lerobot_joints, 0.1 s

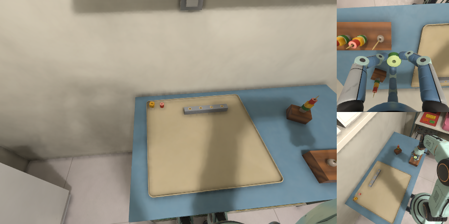R joints 64 18 99 10 59 -125, 210 -427 1000, 0 1 -100, 55 84 0, 29, tips 0 -21 146, 21 12 147, -20 12 146. Torso joints 228. Base. Camera 50 202 1469, 61 -7 -79, -11 -99 0
{"j1.pos": 63.7, "j2.pos": 18.4, "j3.pos": 98.9, "j4.pos": 10.2, "j5.pos": 59.2, "j6.pos": -125.3, "grip.pos": 20, "thumb_x.pos": 0.0, "thumb_y.pos": -20.6, "thumb_z.pos": 146.1, "index_x.pos": 20.6, "index_y.pos": 11.6, "index_z.pos": 146.5, "middle_x.pos": -20.1, "middle_y.pos": 11.8, "middle_z.pos": 146.4, "t1.pos": 228.5, "forward.pos": 0.0, "left.pos": 0.0, "turn_left.pos": 0.0}

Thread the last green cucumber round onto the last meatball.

{"j1.pos": 66.2, "j2.pos": 22.0, "j3.pos": 91.3, "j4.pos": 9.8, "j5.pos": 63.2, "j6.pos": -127.0, "grip.pos": 10, "thumb_x.pos": 0.0, "thumb_y.pos": -16.9, "thumb_z.pos": 144.7, "index_x.pos": 15.6, "index_y.pos": 8.8, "index_z.pos": 144.6, "middle_x.pos": -15.4, "middle_y.pos": 9.6, "middle_z.pos": 144.6, "t1.pos": 228.5, "forward.pos": 0.0, "left.pos": -0.2, "turn_left.pos": 0.0}
